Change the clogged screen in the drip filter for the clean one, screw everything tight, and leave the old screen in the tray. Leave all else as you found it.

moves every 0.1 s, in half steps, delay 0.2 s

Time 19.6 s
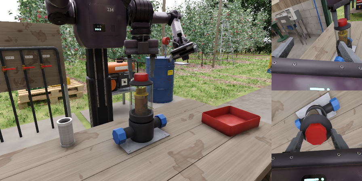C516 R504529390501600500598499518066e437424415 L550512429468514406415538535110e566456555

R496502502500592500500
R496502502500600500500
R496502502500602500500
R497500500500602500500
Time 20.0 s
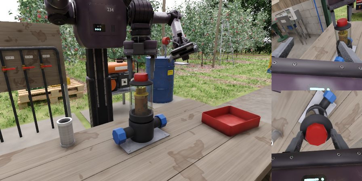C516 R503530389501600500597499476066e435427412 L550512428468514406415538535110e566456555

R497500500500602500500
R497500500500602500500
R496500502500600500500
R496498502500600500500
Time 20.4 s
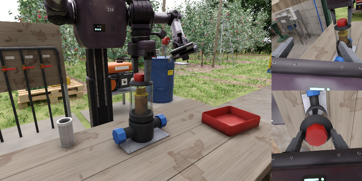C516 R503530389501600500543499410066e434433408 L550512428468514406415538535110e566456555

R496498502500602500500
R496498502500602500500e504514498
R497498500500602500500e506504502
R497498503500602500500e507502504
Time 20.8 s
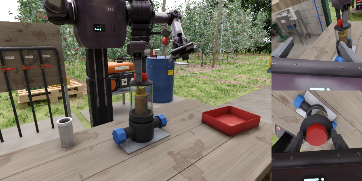C516 R503530389500600500466500406066e433439405 L550512428468514406415538535110e566456555

R497500503500602500500e506504502
R496500502500600500500e509506502
R497498500500600500500e509500505
R496498502500602500500e509498505
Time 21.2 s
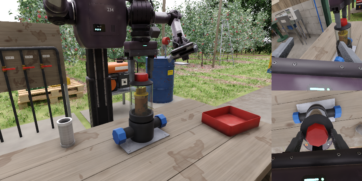C516 R503530389500600500414500449066e433439405 L550512428468514406415538535110e566456555

R496498502500602500500e506502502
R496498502500602500500e506502502
R496498502500602500500
R499498502500602500500e509508502
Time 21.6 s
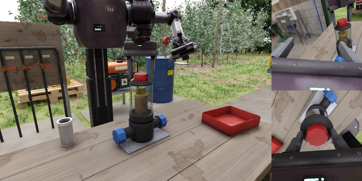C516 R503530389500600500406500533066e433439406 L550512428468514406415539535110e566456555

R496500502502602501500e511498506
R496498502500602500500e507498504
R496498502500602500500e504502501
R496500502500602500500e504504501
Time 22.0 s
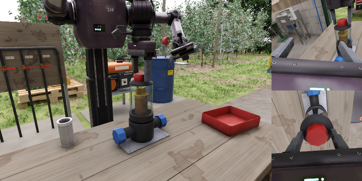C516 R503530389499600501457499590066e433439406 L550512428468514406415538535110e566456555

R497500500500602500500e504506501
R499498502500602500500e503502503
R496498502500578500500
R496498502500536500500
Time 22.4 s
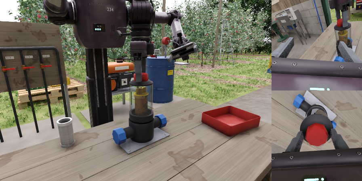C516 R503530389500600501534499594066e433440405 L550512428468514406415538535110e566456555

Re507500504
hold
R497498503501500498460
R497500503501500498460
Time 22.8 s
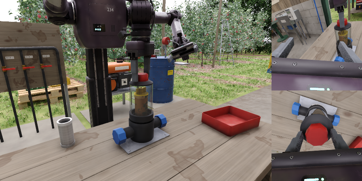C516 R503530389500600501557499582066e433440405 L550512428468514406415538535110e566456555

R497500500500500500460
hold
R496498502500500500460
R496498502500500500460
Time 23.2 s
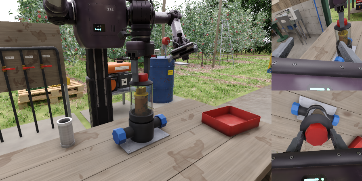C516 R503530389501600501557499582064e433440405 L550512428468514406415538535110e566456555

R496498502500498500490
R496498502500498500490
R496498502500500500490
hold
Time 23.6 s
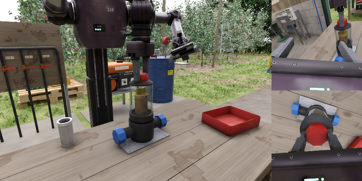C516 R503530389500600501556499583049e433440405 L550512428468514406415538535110e566456555

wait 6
R493496505
R492496504
hold
hold
R492496504500456500500
R492494504498414499500e508476512
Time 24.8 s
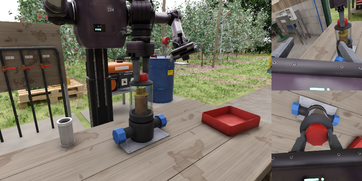C516 R503530389500600501556499583049e432440405 L550512428468514406415538535110e566456555

R492492504498400499500e510470516
R492492504498398499500e513474516
R492490504500396500500e512474517
R492490504501396498500e512474517
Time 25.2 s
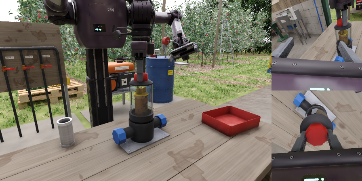C516 R503530389500600501509499600049e433435407 L550513428468514406415538535110e566456555

R490490502501396498500
R492488501501398498500e507486511
R492488501501398498500e505498504
R492490501501396498500e503500503
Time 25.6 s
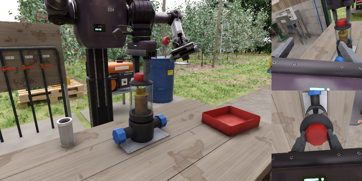C516 R503530390499600501443499582049e435430410 L550512428468514406415538535110e566455555

R492488501501396498500e505498504
R492488501501398498500e503498503
R494488501501398498500e502500501
R494490501501398498500e503504500
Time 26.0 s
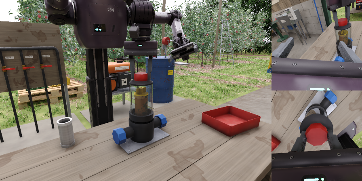C516 R503530390499600500400499508048e435429411 L550512428468514406415538535110e566455555

R494488501501398498500e503500503
R494488501501396498500e503498503
R494488501501396498500e502498501
R494490501501398498500e502500501
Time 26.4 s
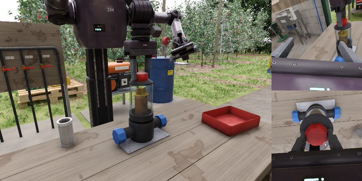C516 R503530390499600499423499436048e435429411 L550512428468514406415538535110e566456555

R496488502501398498500e503500503
R496488502501396498500e503498503
R496488502501396498500e503502500
R495490503501398498500e503502500
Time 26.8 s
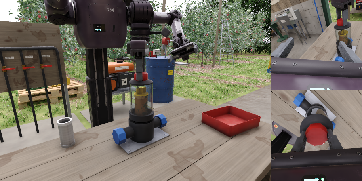C516 R503530389500600499491499400048e434428411 L550513428468514406415538535110e566456555

R495488503503396500500e506500502
R495488503503396500500e506500502
R496490505503398500500
R496490505503396500500
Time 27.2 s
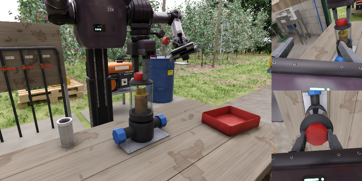C516 R503530389501600499565499424048e434428411 L550512428468514406415538535110e566455555

R493490505500396500500
R493490505500404500500
R493490505500440500500
hold
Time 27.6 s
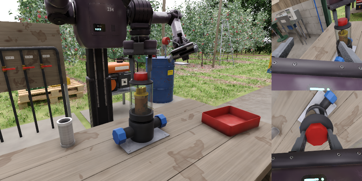C516 R503529389501600500598499482048e436424414 L550512428468514406415538535110e566455555

R493490505500496500500
hold
R493490505500498500518
hold
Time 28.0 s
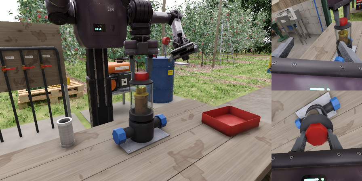C516 R503529389501600500598499518048e436422415 L550513428468514406415538535110e566455555

hold
hold
hold
hold
R498500499502508501500
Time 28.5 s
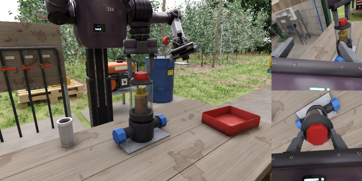C516 R503528390501600500598499518067e436422416 L550512428468514406415539535110e566455555

R498502499502544501500
R497502500500582500500
R497500500500598500500
R496500502500602500500
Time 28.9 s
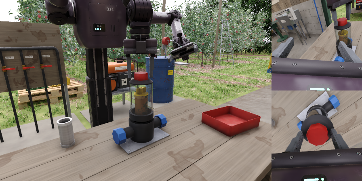C516 R503529390501600501600500495066e436423415 L550513428468514406415538535110e566456555

R496502502500602500500
R497500500500602500500
R499500502500602500500
R496500502500602500500
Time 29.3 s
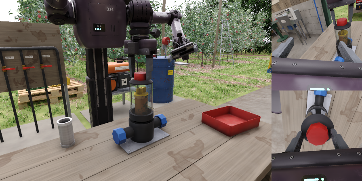C516 R503529389501600500567500426066e434429410 L550512428468514406415539535110e566456555

R496498502500600500500
R497498500500600500500
R497498500499602502500
R496498502499602502500e508518499
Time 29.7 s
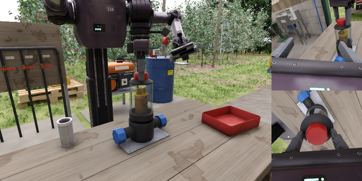C516 R503529389501600500495500400066e432435406 L550512428468514406415538535110e566456555

R497500503500600500500e506506502
R497498503500600500500e507500504
R496498502500602500500e507500504
R496498502500602500500e506504502
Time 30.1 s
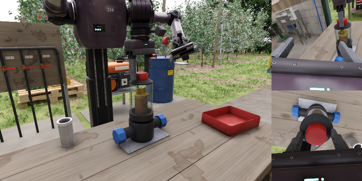C516 R503529389500600500426500433066e432438405 L550512428468514406415538535110e566456555

R497498500500602500500e507502504
R497498500500602500500e506504502
R496498502500602500500e506504502
R496500502500602500500e507500504
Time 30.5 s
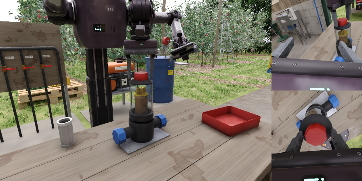C516 R503529389500600500400500495066e432438406 L550512428468514406415538535110e566456555

R497498500500602500500e506502502
R497498503500602500500e506502502
R497500503500602500500e506502502
R496498502500600500500e504504501
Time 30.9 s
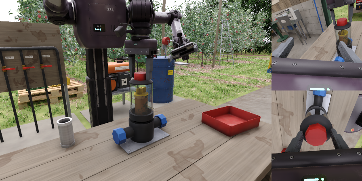C516 R503529389500600500433500574066e432438406 L550512428468514406415539535110e566456555

R496498502500602500500e504504501
R497498500501602498500e506508499
R497500500501602498500e506508499
R496500502500594500500e504504501
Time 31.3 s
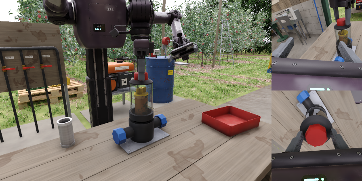C516 R503529390500600500505500600066e432438405 L550512428468514406415538535110e566456555

R496498502500558500500
R496498502500520500500
hold
R497498500500500500460
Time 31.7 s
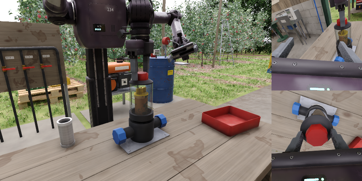C516 R503529390501600501557499582066e432439405 L550512428468514406415538535110e566456555

R497498500500500500460
R496498502500500500460
hold
R496498502500500500460
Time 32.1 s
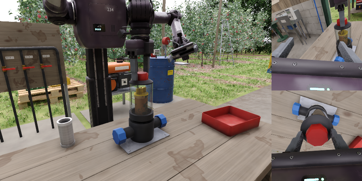C516 R503529389500600501557499582066e432439405 L550512428468514406415538535110e566456555

R496498502500500500460
R496498502500500500490
R496498502500500500490
R496498502500500500490
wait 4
R496498502500454500500e508486509
R496496502500408500500
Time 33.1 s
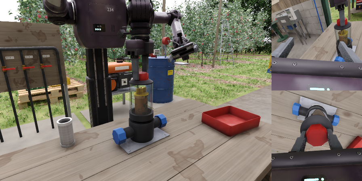C516 R503529390500600501557499582048e432439405 L550512428468514406415538535110e566456555

R496494502500392500500
R496494502501392498500e513470519
R497492503501392498500
R497492503501392498500
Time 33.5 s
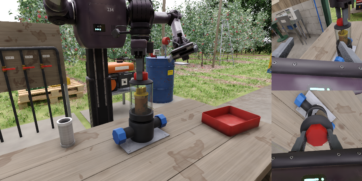C516 R503529389500600501505499600048e433435407 L550512428468514406415538535110e566456555

R496492505501394498500
R496492505501394498500e508490509
R496492505501392498500e505498504
R495492506501392498500e504502501
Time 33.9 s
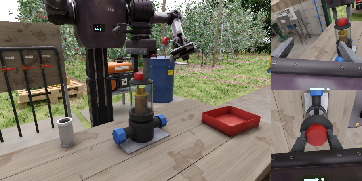C516 R503529389500600500430499571048e435429411 L550512428468514406415538535110e566456555

R495492506501392498500e503506500
R493492505501392498500e503504500
R493492505501392498500e504500501
R493492505501394498500e503498503
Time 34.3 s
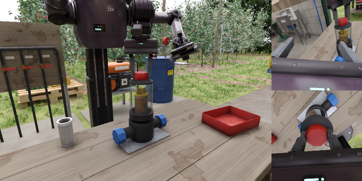C516 R503529389499600500400499496048e435428411 L550513428468514406415538535110e566455555

R492492506501394498500e503504500
R491492505501392498500e500506497
R491492505501392498500e501504498
R492492504501394498500e503502500
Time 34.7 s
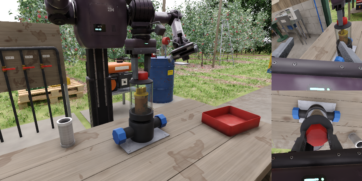C516 R503529389500600499428499431048e435428411 L550513428468514406415538535110e566455555

R492492504501394498500e504502501
R490492502501394498500e503502500
R490492502501392498500e501504498
R490492502501392498500e501504498
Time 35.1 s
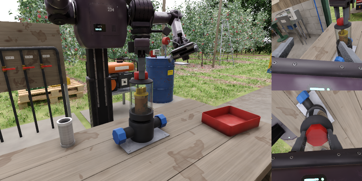C516 R504528389500600499512499401048e434427411 L550512428468514406415538535110e566455555

R492492501501394498500e505500504
R492492501500402500500e510490510
R492492501500438500500
hold
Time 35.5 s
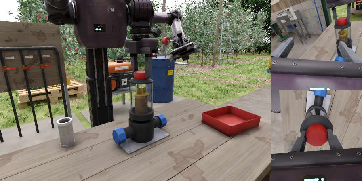C516 R503528390501600500581499442048e434427411 L550512428468514406415538535110e566456555

hold
hold
R500480500500504500500
R497458500500506500500
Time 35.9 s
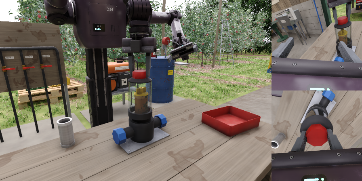C516 R502528390501600500594499466048e434425412 L549512428468514406415539535110e566456555

R496436502500508500500
R497418503500512500500
R500404500500514500500
R497398495500516500500
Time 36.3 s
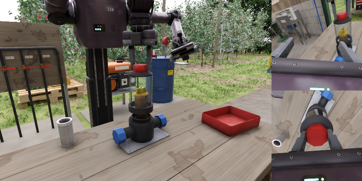C516 R503520389501600500593500463048e433421414 L550512428468514406415538535110e566456555

R480408481500516500500
R458428463500516500500
R438462443500516500500
R424494432500516500500
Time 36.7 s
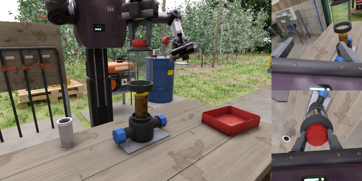C516 R502499387500600500588500452048e431412419 L550512428468514406415538535110e566456555

R421522432500516500500
R427542437498516499500e463532459
R437560445498516499500e467548452
R443572453500516500500e473558451
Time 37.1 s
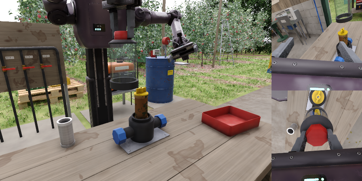C516 R487496373501600500581500441048e422411416 L550512428468514406415539535110e566456555

R449580458500516500500e480558458
R455586463500516500500e485562462
R461590468500516500500e488568464
R469596477500516500500e493574468
